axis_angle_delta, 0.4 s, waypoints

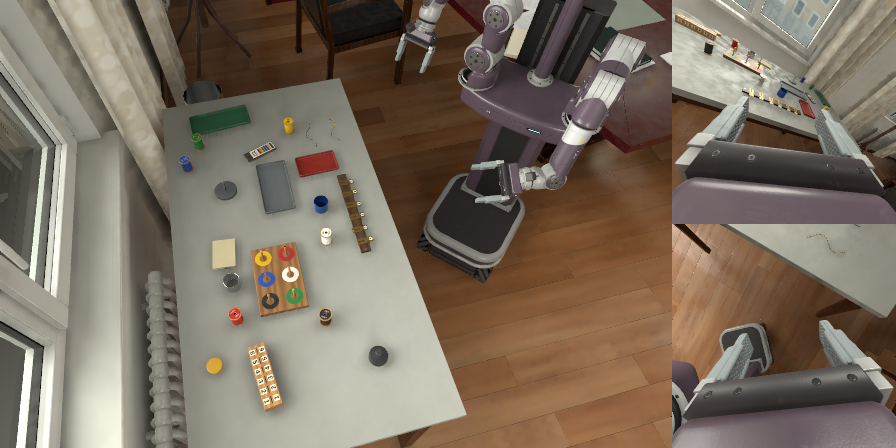R 124 -419 240, 41 -5 -91, -5 -100 3, 94. L 474 6 216, 57 -81 -11, -73 -57 37, 94. Base. Camera 1439 122 1373, -44 -29 -85, -55 84 0

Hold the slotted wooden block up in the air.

right position: 0.1 0.0 0.0; rotation: 0.27 0.96 0.03 0.1
left position: 0.1 0.0 0.0; rotation: 0.03 1.00 0.01 0.1
base: 4.7 -1.0 1.4
